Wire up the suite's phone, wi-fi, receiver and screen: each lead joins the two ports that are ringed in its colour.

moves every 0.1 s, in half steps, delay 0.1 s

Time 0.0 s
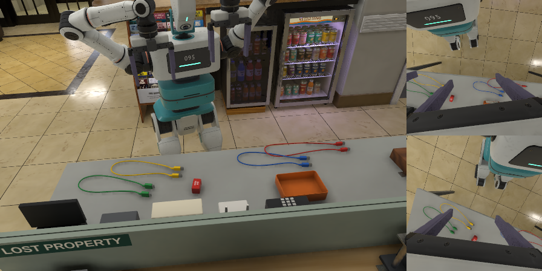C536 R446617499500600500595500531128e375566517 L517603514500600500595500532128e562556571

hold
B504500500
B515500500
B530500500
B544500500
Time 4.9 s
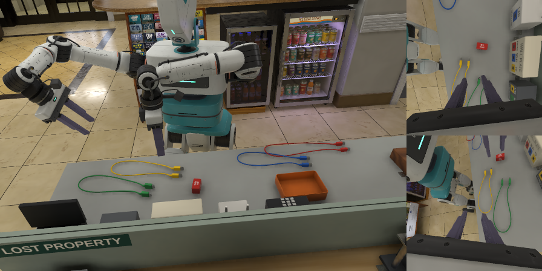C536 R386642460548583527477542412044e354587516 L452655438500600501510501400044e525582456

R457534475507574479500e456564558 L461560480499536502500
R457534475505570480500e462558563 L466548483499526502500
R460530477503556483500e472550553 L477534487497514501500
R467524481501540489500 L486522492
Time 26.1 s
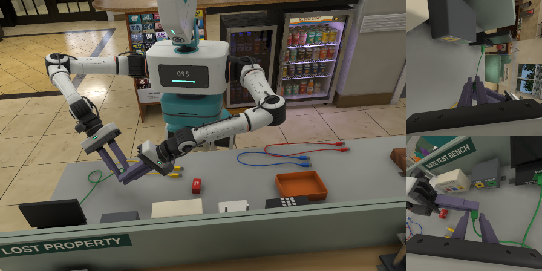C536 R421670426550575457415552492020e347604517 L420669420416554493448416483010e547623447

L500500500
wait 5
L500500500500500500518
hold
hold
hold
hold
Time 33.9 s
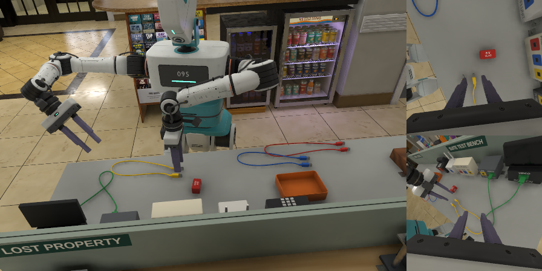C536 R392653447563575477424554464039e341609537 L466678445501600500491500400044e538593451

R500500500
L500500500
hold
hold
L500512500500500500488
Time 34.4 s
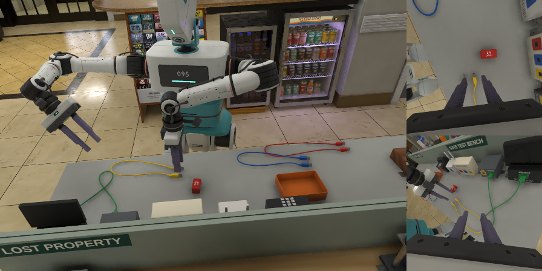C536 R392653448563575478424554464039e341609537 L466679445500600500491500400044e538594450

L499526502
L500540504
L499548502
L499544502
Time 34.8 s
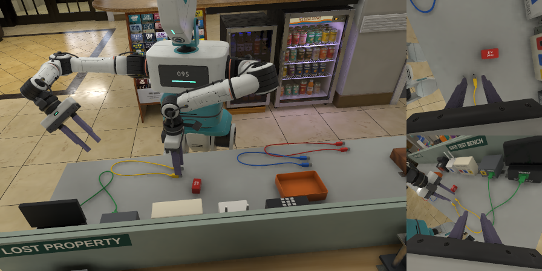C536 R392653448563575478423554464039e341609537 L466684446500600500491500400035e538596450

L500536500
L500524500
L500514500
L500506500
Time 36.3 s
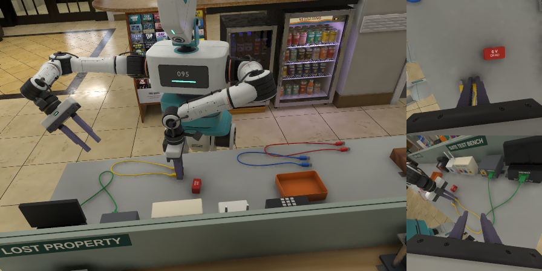C536 R392653448563575478423554464039e341609537 L465692446500600500491500400011e536601448

L499468495497502501500e503476506
L498456492495506501500e507472508
R508500498 L496450484485514505500
R523500492 L494452474474522508500
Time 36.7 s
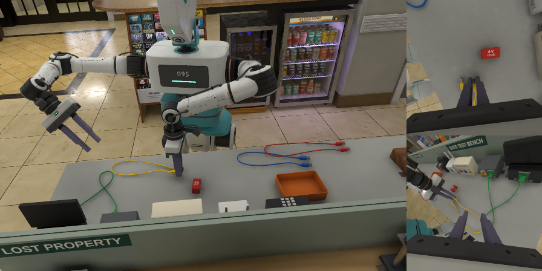C536 R392653448563575478424554464039e341609537 L465686445500600498489498401011e537597449

R550502485 L491462463464532514500
R578504476 L491472456458540522500
R601504468e515476449 L490478453455546527500
R615504464e523470435 L489478455455548530500
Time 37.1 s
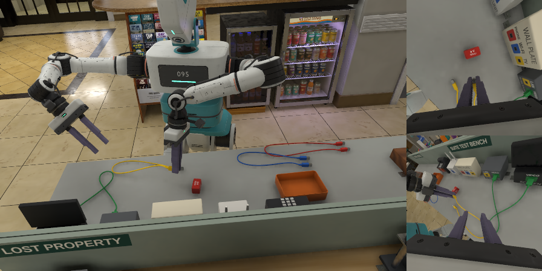C536 R402653444563575478423554464039e342608532 L463678437486596475469471409011e545591452

R619504462500500500500e530470427 L488476456458548534500
R620506463 L487478454462550538500
R618508463 L488480456465548537500
R610512464 L491480460470544536500
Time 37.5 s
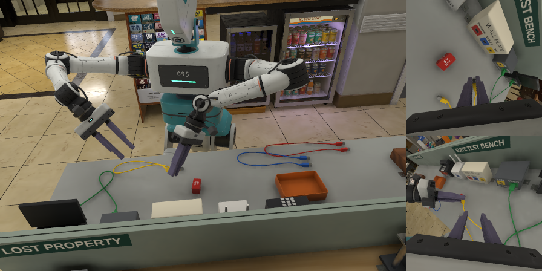C536 R428654436562575479423553464039e349601516 L461673428451577459452437439011e565598455

R594518468 L495484469476536530500
R572526474e539494448 L497488477485524522500
R548526484e529496466 L498494487493512512500
R527522490 L499496495497504505500
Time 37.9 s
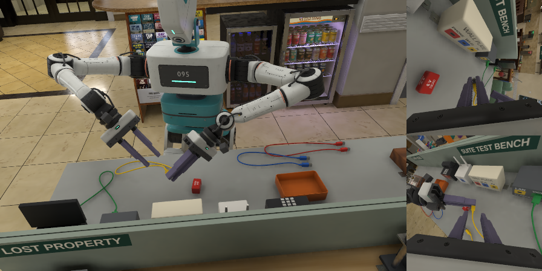C536 R450659429562575479423553464039e360599500 L460669420425555464456417465011e579608461

R512514495
L500500500500500500500
L500500500
hold
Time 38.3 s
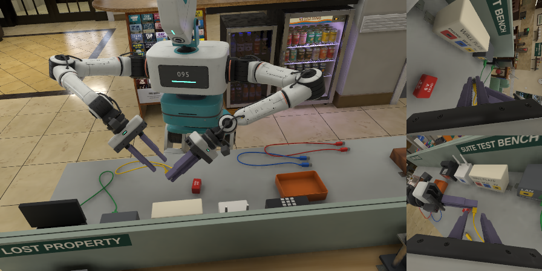C536 R452662428562575478423554464039e361599498 L459669420424554464457416467011e580608461

hold
hold
R509508496
R516520493502498501500
R523530492
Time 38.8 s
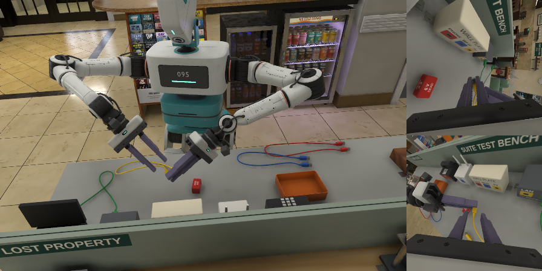C536 R454663428562575478423553464039e362600497 L459669420424554464457416467011e580608461

R526530492502500501500
R520524493502500501500
R515518495
R506510497
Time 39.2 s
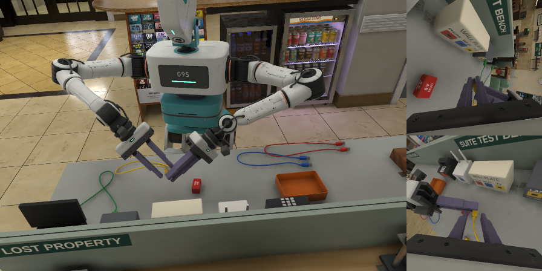C536 R458668426562576480423553464039e365601493 L460669420424554464457416467011e580608461

hold
hold
R500500500500500500461
hold
hold
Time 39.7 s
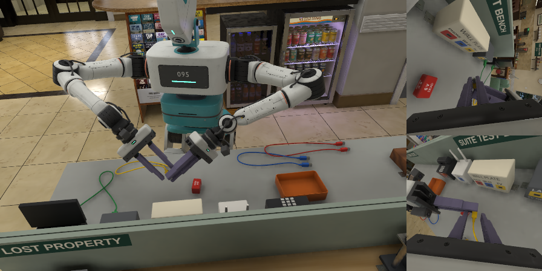C536 R459669426562576480423553465039e366602492 L459669420424554464457416467011e580608461

hold
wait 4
L500500500500500500517
hold
hold
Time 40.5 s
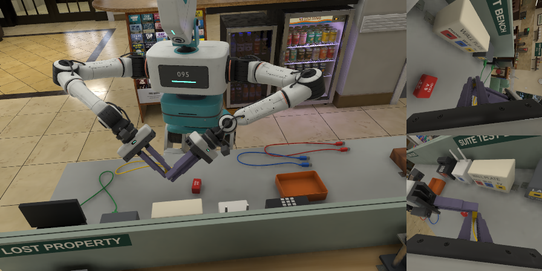C536 R459669426562576480423553465014e366602492 L459669420424554464457416467011e580608461

hold
hold
hold
L503498502
L510492506
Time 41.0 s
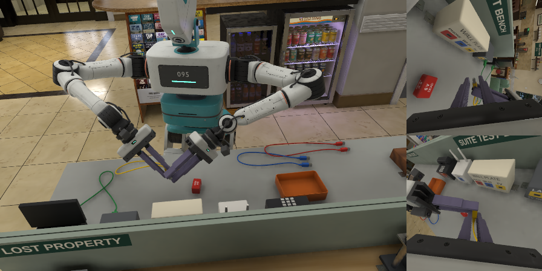C536 R459669426562576480423553464014e366602492 L459669420424554464457416467028e580608461

L527484513501500498500
L548478521504498493500
R499500497499502502500 L561480523509498484500e520424541
R498502492494506506500 L567490524515496474500e514426540
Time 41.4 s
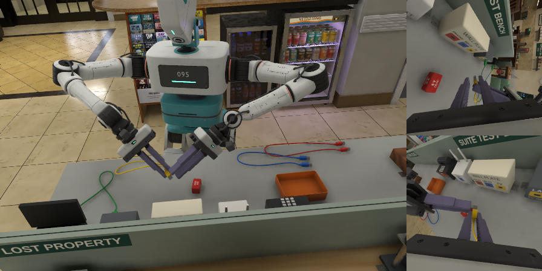C536 R459669426562576480423554464014e366602492 L465666423425556464455418465028e584603466

R498504487492510509500 L569496524518494469500e517458535
R499508474488518521500 L582506530524494458500e518486524
R496512459480528535500 L598512535531494446500e507492511
R493516448475534543500 L601514537533496443500e490478501
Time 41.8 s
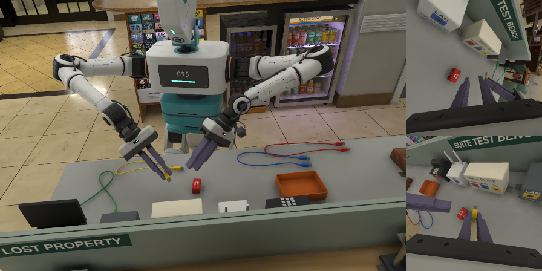C536 R458671423554579471416545468014e370594491 L481665428442576470440435454028e588593473

R489520443476536546500e664394483 L592512536530498448500e475468495
R487526442478532543500e639454474 L573508525524498458500e475476491
R491534447483526534500e592512463 L550506517517498470500e483494486
R497542457490516522500e548542461 L527504509508498482500e489504487
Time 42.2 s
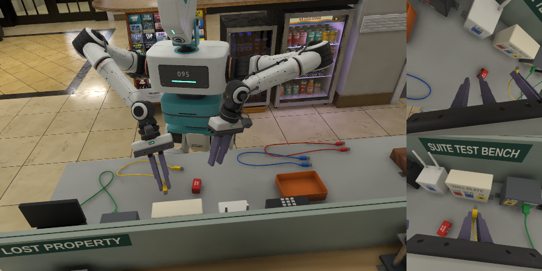C536 R456675411517584448402511485014e399575487 L500667435474596487424471442028e586589473

R501542470496508511500e514552467 L511502504503500490500
R501532482e495544476
R500518488e489530487
R501506494e490516494
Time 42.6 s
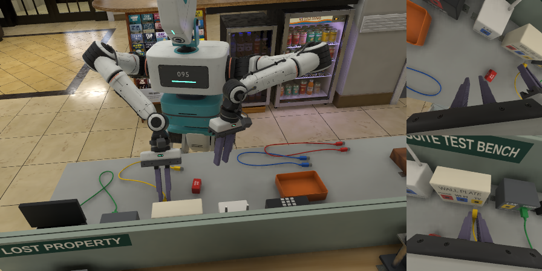C536 R456683404503583444400499493014e405584479 L504668437482598491422480441028e584589472

R501504498e497506498
hold
hold
hold
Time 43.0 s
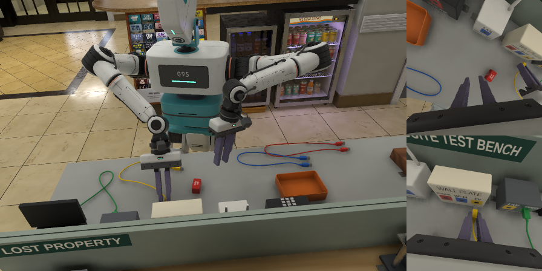C536 R456684403504583444400500493014e404587479 L504668437482598491422480441028e584589471

R498500496
R499500490e489514496
R499502486e486522492
R498502483e491520492
R500500479498500499500e499514495
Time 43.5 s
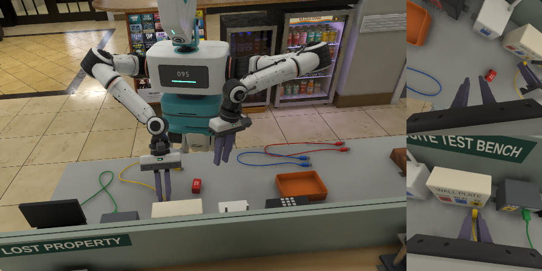C536 R456685401504583444400500493014e403589478 L504668437482598491422480441028e584589471

R502498476e503514495
R501500473e508514493
R502500469
R502500464496500500500
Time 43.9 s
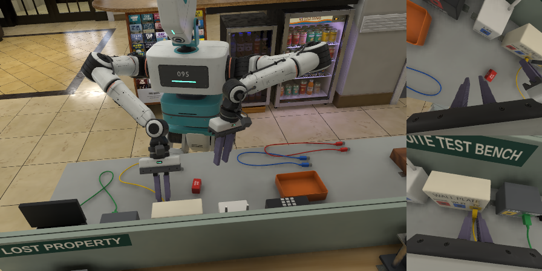C536 R456684398504583444400500493014e403592477 L504668437482598491422480441028e584589471

R501500466
R500500463
R501500466
R500500475
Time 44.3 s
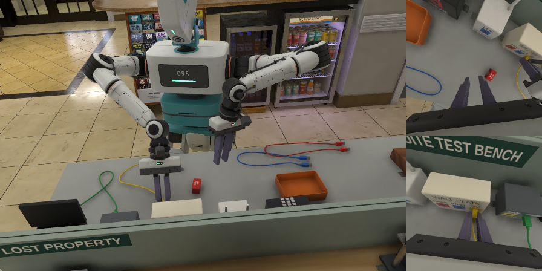C536 R456684397503583445400500494014e404593476 L504667437482598490422480441028e584589472

R499500486e489508499
R499500495497498498500e482512499
R498500503498498499500e484508500
R500500504e491506500
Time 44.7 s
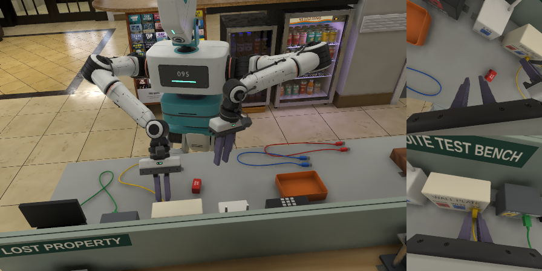C536 R456684397504583444400500493014e401594476 L504668436482598491422480441028e584589471

hold
L500500500
hold
hold
hold
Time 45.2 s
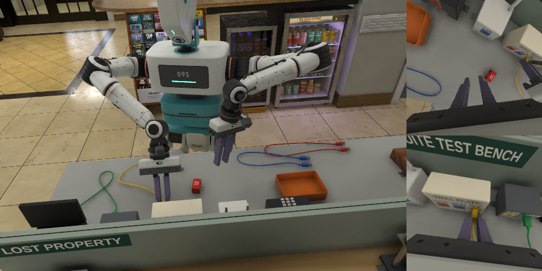C536 R456685397504582444400500493014e400595476 L504668436482598491422480441028e584589471

R500500504500500500514
hold
hold
hold
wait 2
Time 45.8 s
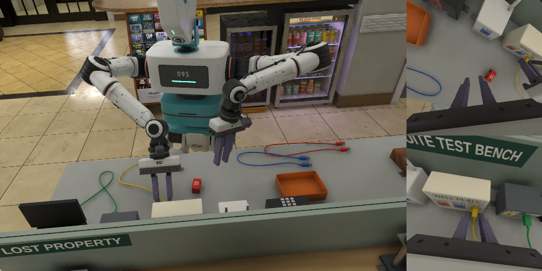C536 R456684398504582444400500493028e400594476 L504668436482598491422480441028e584589471

R500496504 L497500501500498500516
R499490511 L493502505500494500500
R494480522 L483502509501490498500
R489468535501500498500 L474504513502486497500
R473458547503496495511 L461506519503482495500
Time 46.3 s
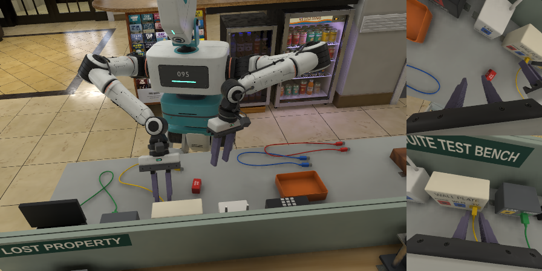C536 R455681401504582444400500493028e397590479 L502668438484598490425481436044e580587469

R455454555504492489500 L451506525504476493500
R434454559505488482500 L443506527506470494500e425464474
R416458563508484477500 L438508529507466492500e415464475
R404462563511482476500 L438512532507464492500e413472476
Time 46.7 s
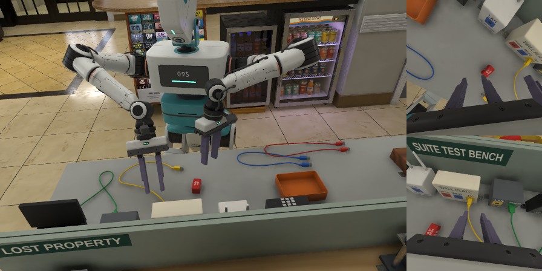C536 R446673412513583446401508488039e381586488 L492670442489599491436486424044e570582465

R402464564512482475500 L438514532508464493500e413480478
R402466564512480475500 L444516530509466496500e420488482
R402466564514480476500 L448518526507468495500e430496485
R402468564516480477500 L455518523506472497500e439500490
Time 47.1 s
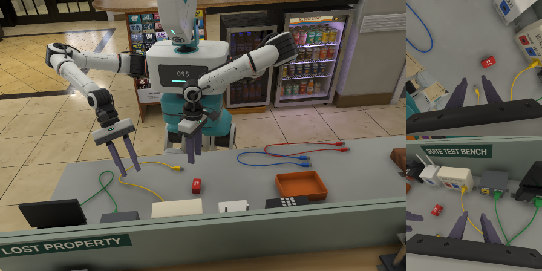C536 R423663427538582457408530475039e350597517 L478673450497600496461495408044e547577460

R401468565517480475500 L461518519506476497500
R407468562516480477500 L470516515505482499500
R415470555514482480500 L475514511503490499500
R430476545510486487500 L482512508
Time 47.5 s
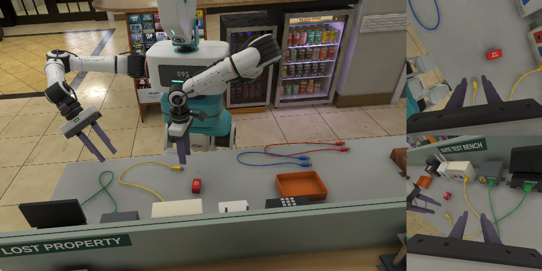C536 R405657439555578470418546467039e343605530 L471676453500600500475500403044e539578458

R445484536507492492500 L487508506
R464490523 L491506504
R479494513501498498500 L494504503
R490496506 L496502502
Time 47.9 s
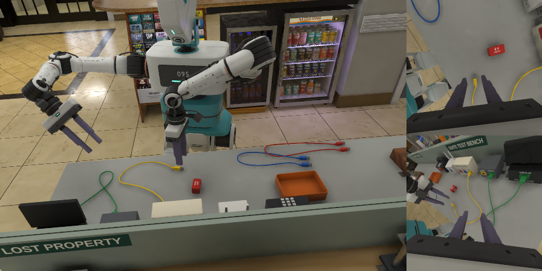C536 R393653447563575478423554465039e341609537 L467678455500600500477500403044e535579458

hold
hold
R500500500 L500500500500498500500
hold
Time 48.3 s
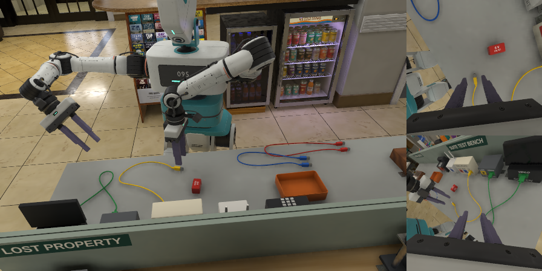C536 R392653448563574478424554464039e341609537 L467679455500600500476500403044e534579458

hold
L500512500500500500488
L500526500
L497540501e486514492
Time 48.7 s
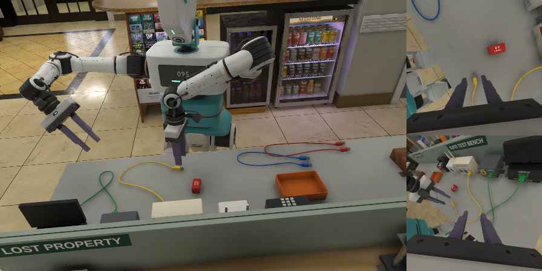C536 R392653448563575478424554464039e341609537 L467679455500600500477500403044e534579457

L497548501e482516492
L498544499500502500500e484516491
L500534500
L500524500
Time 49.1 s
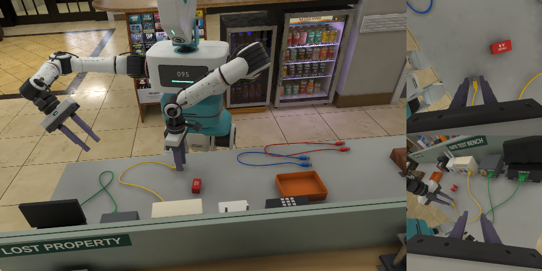C536 R391652448563575478424554464039e341609537 L466690455501600500477500403032e530584455

L499514502
L500506500
hold
hold
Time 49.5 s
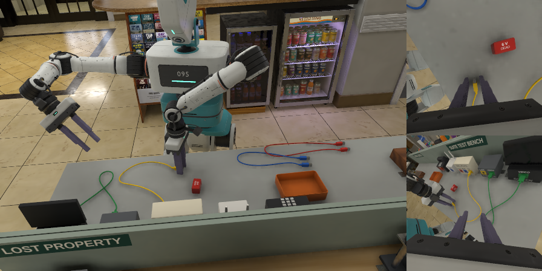C536 R392653448563575478424554464039e341609537 L466692455500600500477500403032e529585455

L500500500500500500468
hold
hold
hold
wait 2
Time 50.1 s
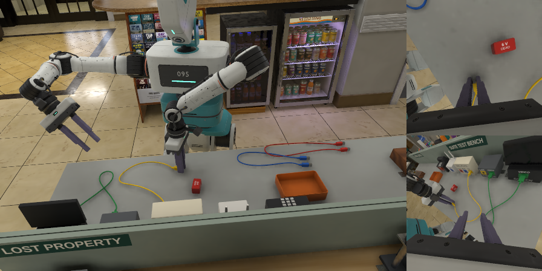C536 R392653448563575478424554464039e341609537 L466692455500600500477500403011e530585455

L500498500
L498488499
L496474495499500502500
L492458486494504503500
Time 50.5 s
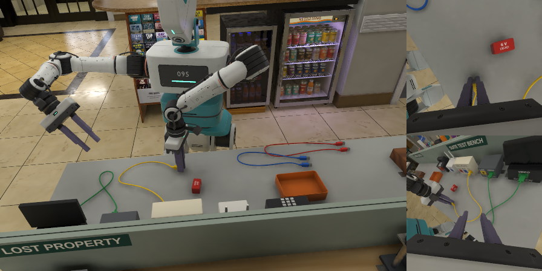C536 R392653448563575478424554464039e341609537 L466691455500600500476500403011e530584455

R503500499 L488446477487510506500
R512500495 L480448459473520515500e519460523
R528502488 L471456442462532522500e525458526
R550504478 L463466431453540531500
